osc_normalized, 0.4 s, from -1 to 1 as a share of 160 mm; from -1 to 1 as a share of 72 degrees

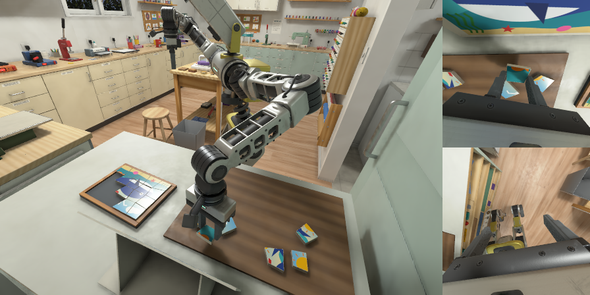R 298 -167 296, 0 0 -100, 0 -100 0, 110. L 249 631 57, 0 0 -100, 65 -76 0, 42. Base. Camera 306 934 510, -21 -81 -55, -97 22 4

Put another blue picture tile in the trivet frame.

[0.000, 0.000, 0.000, 0.000, 0.000, 0.000, -1.00, 0.397, -0.401, 0.032, 0.001, -0.001, -0.548, 0.35, 0.000, 0.000, 0.000]
